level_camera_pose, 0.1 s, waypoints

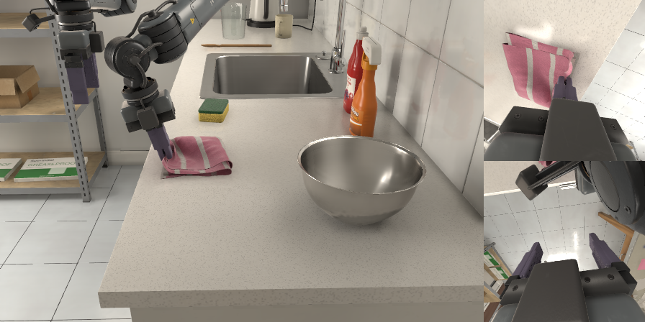R -317 291 878, 0 100 0, 9 0 -100, 94. L -159 411 833, 25 97 6, -96 26 -13, 3. Camera 444, 0 46 89, 100 0 0
R421573469500600500509500400094 L460603458525597506404526487003

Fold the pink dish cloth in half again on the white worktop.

L460603459525597506404526488001
